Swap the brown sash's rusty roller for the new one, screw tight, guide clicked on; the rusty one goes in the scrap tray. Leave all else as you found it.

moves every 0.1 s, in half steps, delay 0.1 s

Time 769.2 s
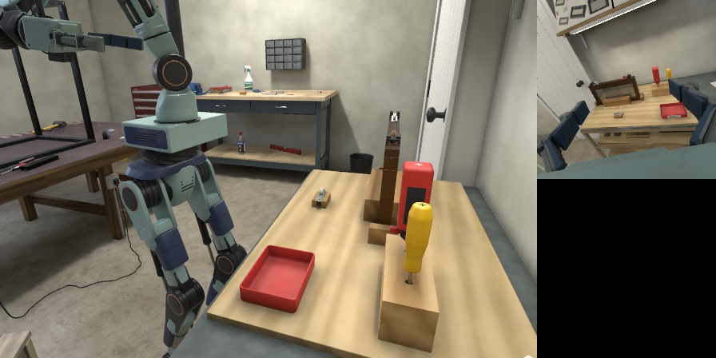C521 R429493427598516488487504401138e397426492

hold
R505504504497492501500
R513512510489480504500
R524522516481464507500
R534532522476450509500
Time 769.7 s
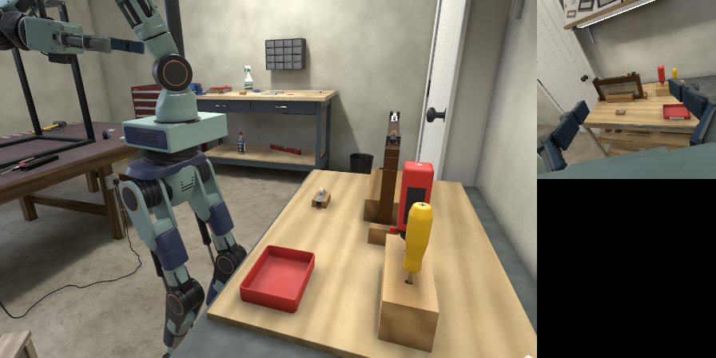C521 R431495428598517497498498400138e395427490

R539538525473440511500
R539538525470438512500
R542538524467436513500
R541538521470438512500e508516455
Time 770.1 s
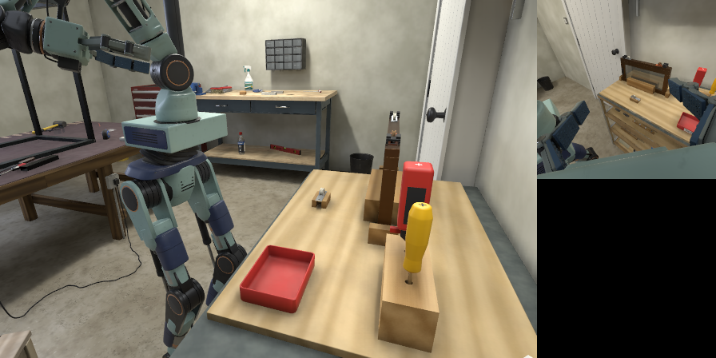C521 R439503434589528536542479412138e392431480

R538538518468436511500e512516455
R532534513470438508500
R530530507470436503500
R525528503470434499500
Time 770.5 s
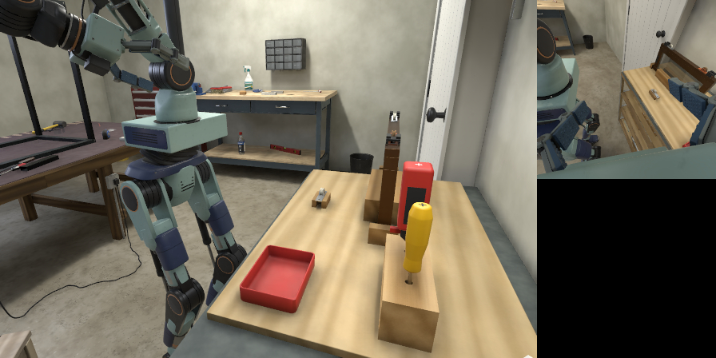C521 R448511437557547567582464456138e396436467

R521524497471436495500
R521522492472436493500
R523520489474436494500e532518460
R523518484471434495500e536514466
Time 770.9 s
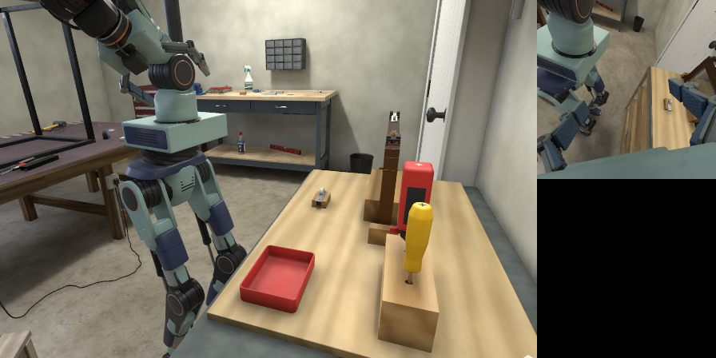C521 R452516436523561576589456508138e403440457

R527516480472434493500
R535514477475434493500
R548514469475434493500
R560514462477434492500
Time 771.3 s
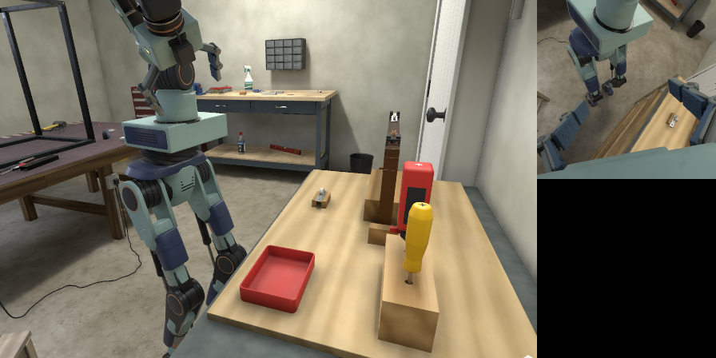C521 R460520430491575566570458558138e414443450

R569510457480432491500
R571508456481432489500e565524471
R573504462479432488500e561518482
R574504469479432488460e560508495
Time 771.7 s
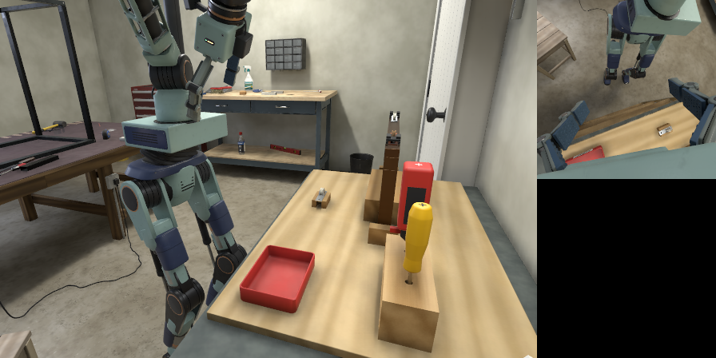C521 R476521421468585543527465590138e428448444

R583502475480436491460e564508499
R593502477483442494460e570514497
R603502484485448495460
R608502491486454496460e586510514
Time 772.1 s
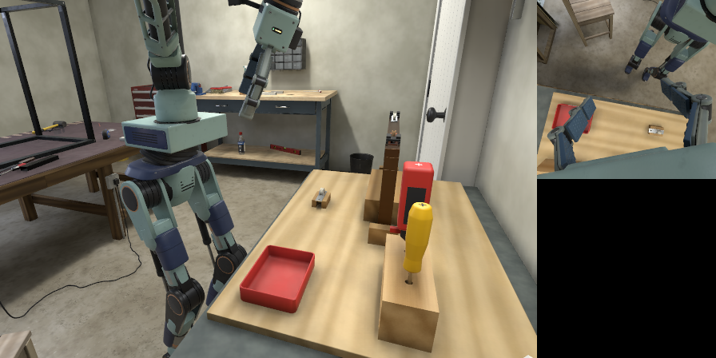C521 R496522417460590515482476595105e444451443

R610498497486456496465e588508524
R608498500486456496500e581514525
R609500503488456497500
R611498504488456497500
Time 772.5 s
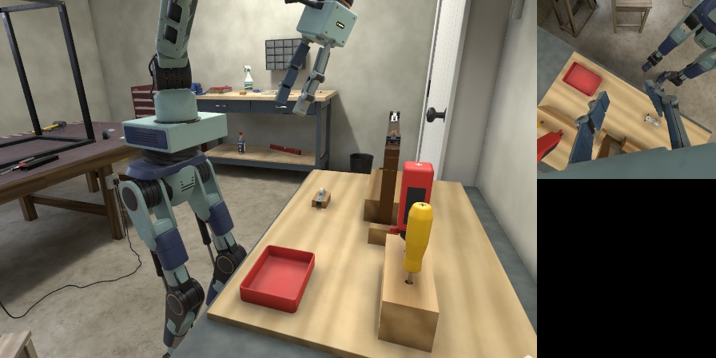C521 R520521417460592494451485586070e464455448

R611500504486456496500
R611500504487454494500
R608502500487454494500
R610510497486454496500
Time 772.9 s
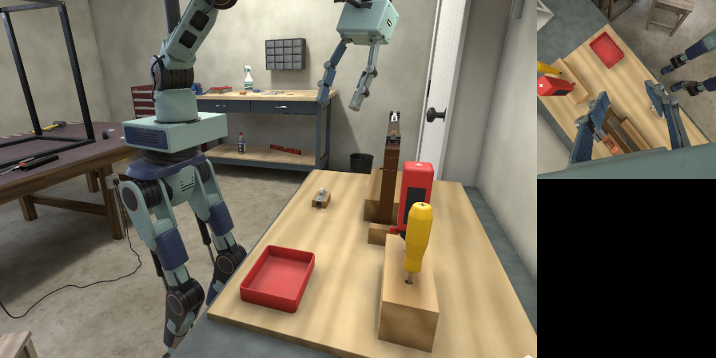C521 R544521418468591474425493565070e480461456

R604522491488456497500
R589534485488458497500e539536516
R565536480489466495500
R543530485493478497500
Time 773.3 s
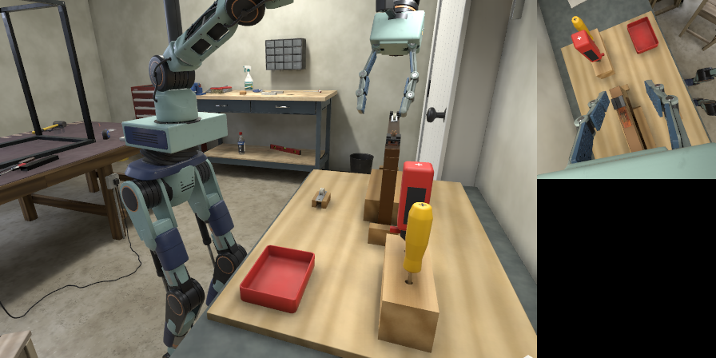C521 R563527415480589459408498540070e490469461

R522518491496488498500
hold
R502500496499498497500
hold
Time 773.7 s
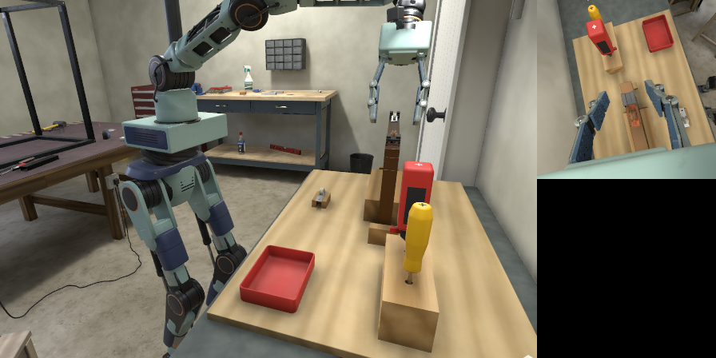C521 R566529414483588456406500535070e491470461

R500500500500500500475
R501508503
R504518506497498501500
R506528507496498500500
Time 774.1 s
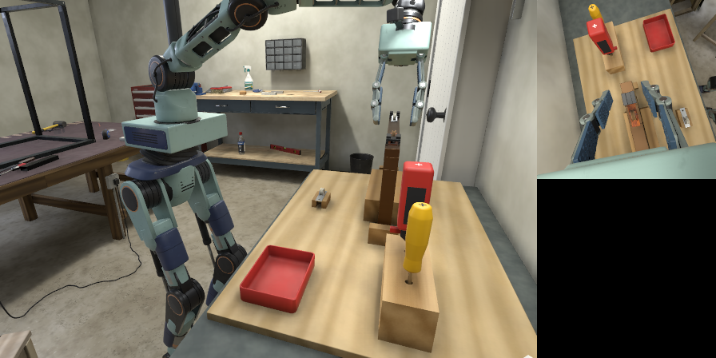C521 R566531415483588455406500534046e491471461

R506532507496498500500
R503532504
R502526501
R500516500
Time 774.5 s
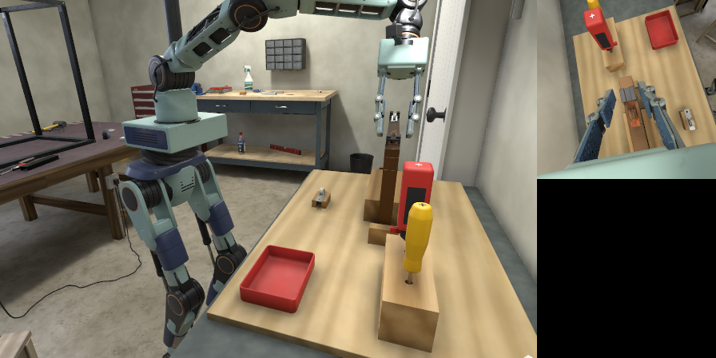C521 R567538416484587453406500534045e491472460

hold
hold
R500500500500500500475
hold
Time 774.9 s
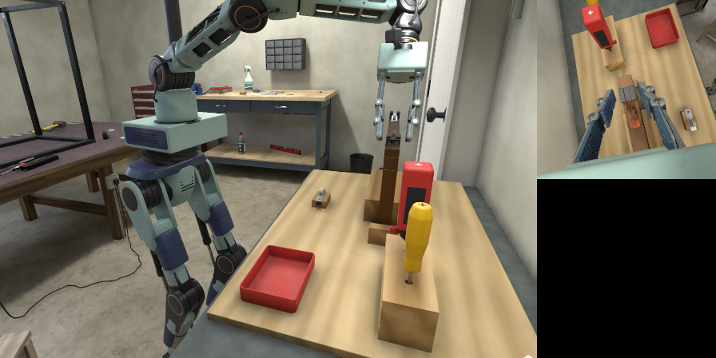C521 R567538416484587453406500534043e491472460

hold
hold
hold
hold
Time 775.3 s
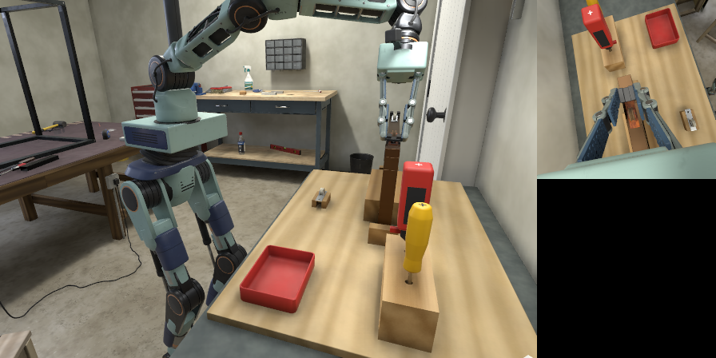C521 R567538416484587453406500534028e491472460

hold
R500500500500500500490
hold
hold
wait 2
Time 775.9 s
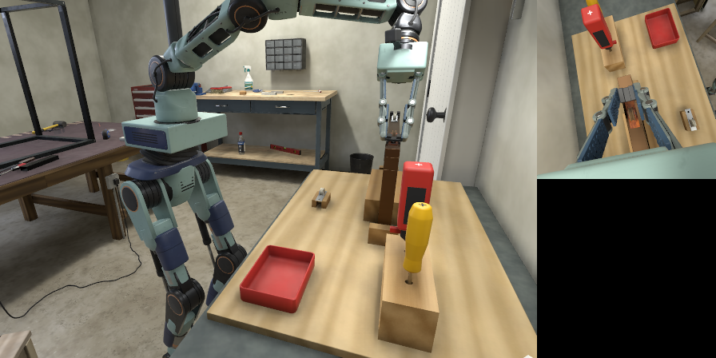C521 R567538416483587453406500534028e491472460

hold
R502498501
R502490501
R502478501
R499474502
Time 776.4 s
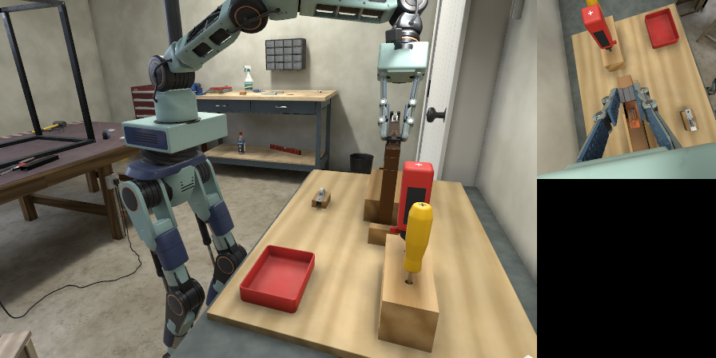C521 R567538416483587453406500534028e491472460

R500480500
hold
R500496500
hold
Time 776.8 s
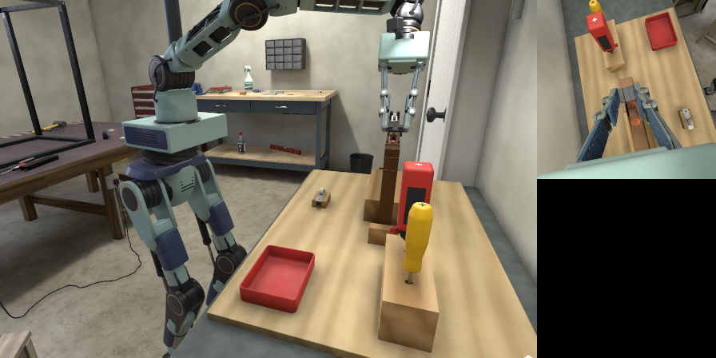C521 R567533416484587453406500534028e492471461

hold
R481498502500494500500
R462498506500488500500e445456467
R434494509502480501500e413436459
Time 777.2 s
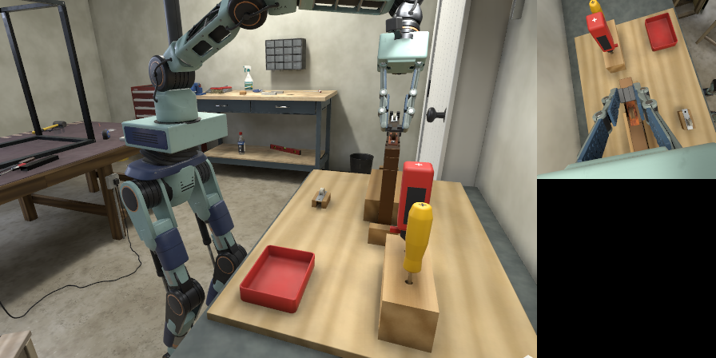C521 R565533416485586452405500530028e486465458

R418498510502472501500e393424465
R416518505502468501500
R427544495504468502500
R448572480505466503500
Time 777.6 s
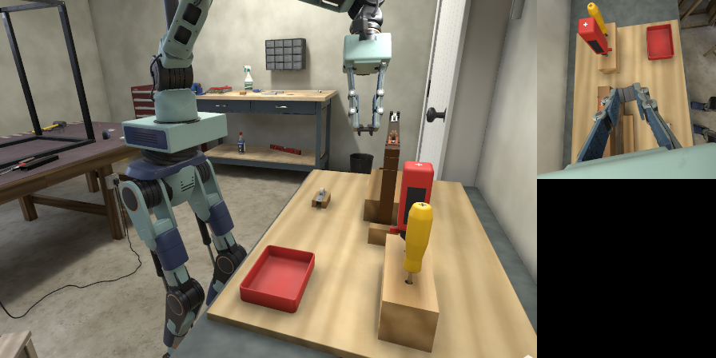C521 R548535418496586449400501509027e464452452

R461588470504466502500e447508462
R467592467502466501500e457520460
R470594466500466500500e461526460
R471592467500468500500e465530461
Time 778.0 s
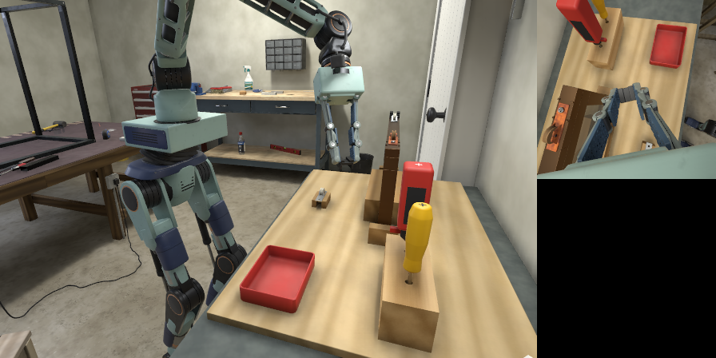C521 R540554411508587451401500484027e454455444

R470596466500468500500e465536461
R471592467501468498500e467538462
R472590469503468499500e467542462
R475580473500472500500e471542467
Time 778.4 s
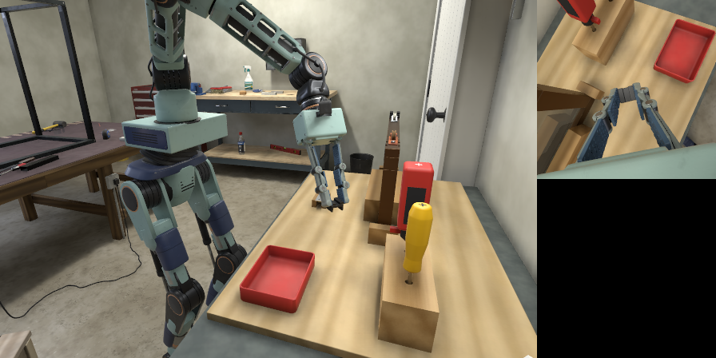C521 R534574404520587455408500460027e447464435

R478568476500476500500
R487548485500484500500
R494534490
R496524494
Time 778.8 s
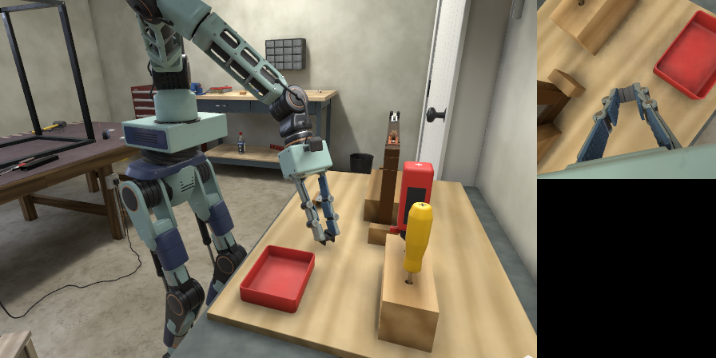C521 R530588400526587458415500447027e444470431

R498520499500500500500
R500512500
hold
hold
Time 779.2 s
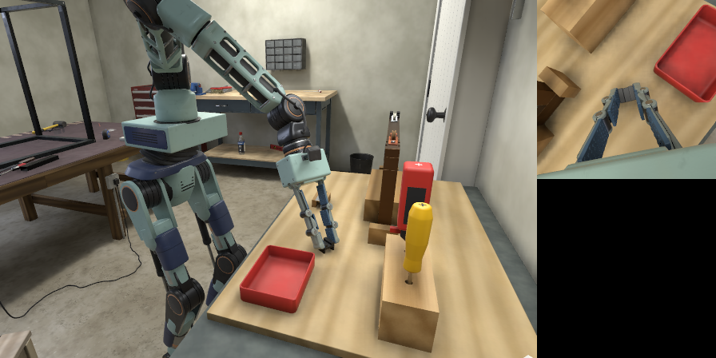C521 R530590399527587458415500447027e445472430

R500510500502500501517
hold
R500506500
hold
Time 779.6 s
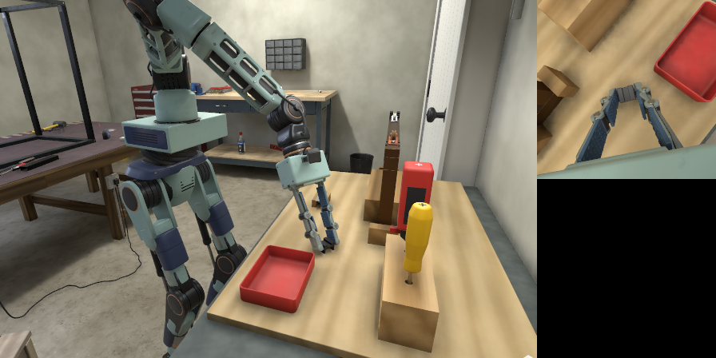C521 R530592399527587458416501446043e445472430

hold
hold
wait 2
R500482500
R501464498500498500460
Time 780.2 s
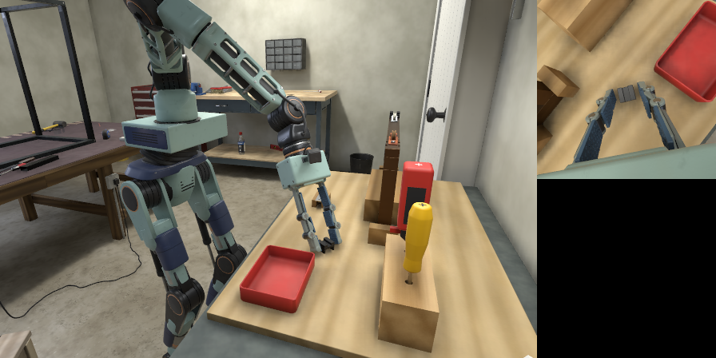C521 R530591399527587459416500447045e445471431

R506454487497492496460e481476509
R513458473494484493460e472484502
R517466464492476489464e468492498
R518474462490472489500e465500495
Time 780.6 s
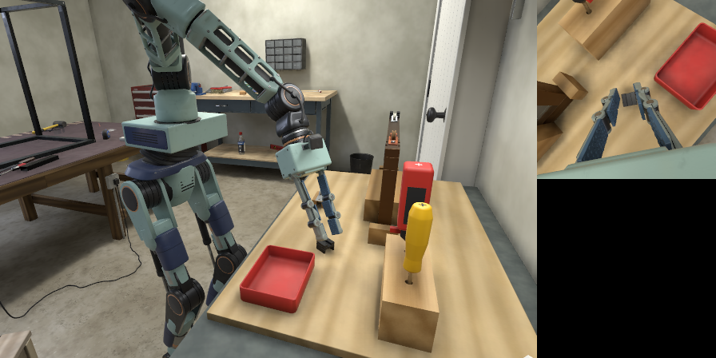C521 R531583397532585458419501441023e441467432

R519480460490470489500
R520482458491470487500
R520482457489470486500
R520482458489470486500
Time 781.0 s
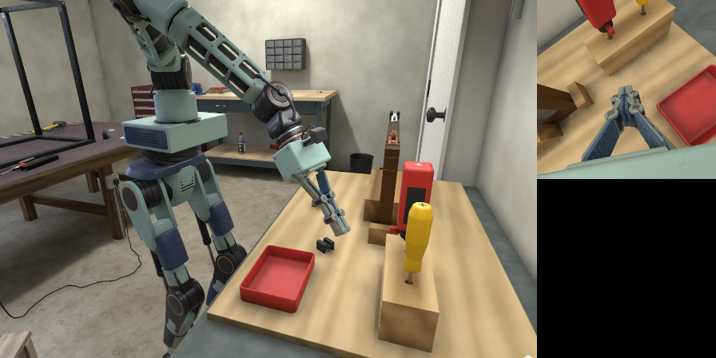C521 R536577387550578462436503423000e433469430

R520482458489468486500
R519482460489470486500
R518484462491474487500
R516486466492476489500
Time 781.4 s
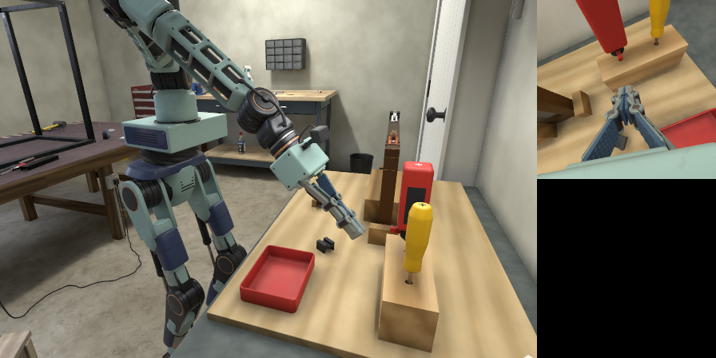C521 R540573378565569469455502411000e432471429

R513488477494482493500
R507492486495490496500
R502496492497496496500
hold
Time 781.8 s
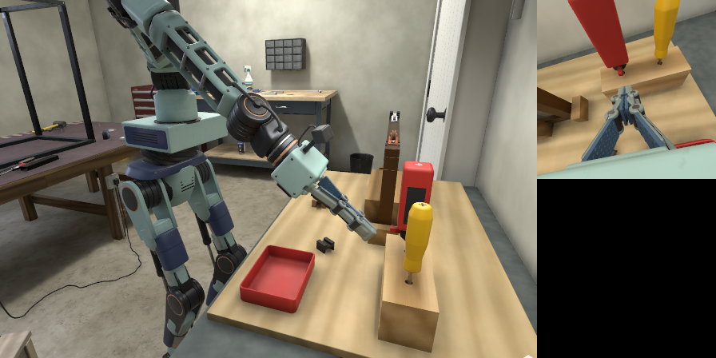C521 R542571374572565474466500406000e433472429

R500498500500500500500
hold
hold
R514496498500502500500
